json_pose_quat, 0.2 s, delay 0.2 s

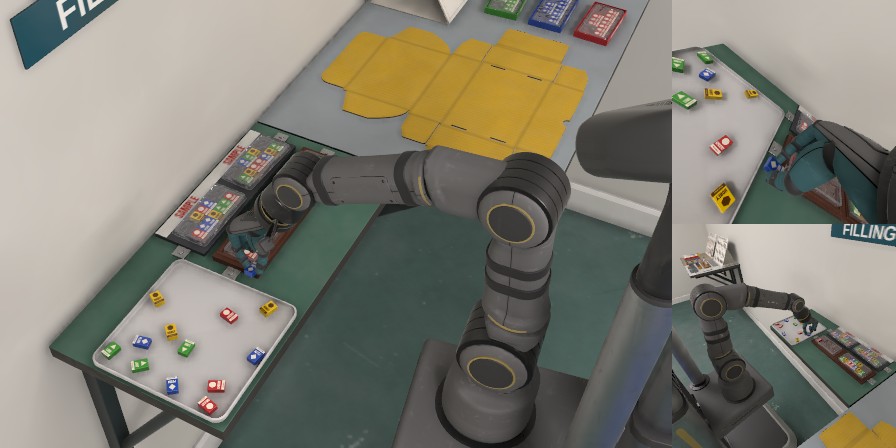R 448 -57 853, -10 12 -99, 94 -31 -13, 5, tips 13 25 104, 14 50 106, 5 37 57. Base. Camera 72 717 1829, 21 -66 -72, -95 -31 1
{"arm": {"position": [0.448, -0.057, 0.853], "rotation": [0.078, -0.810, -0.581, 0.006], "gripper": 0.005, "thumb": [0.013, 0.025, 0.104], "index": [0.014, 0.050, 0.106], "middle": [0.005, 0.037, 0.057]}, "base": [0.000, 0.000, 0.000]}

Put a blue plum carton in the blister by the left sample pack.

{"arm": {"position": [0.458, -0.089, 0.854], "rotation": [0.098, -0.951, -0.293, -0.026], "gripper": 0.000, "thumb": [0.013, 0.032, 0.103], "index": [0.014, 0.043, 0.103], "middle": [0.005, 0.037, 0.056]}}
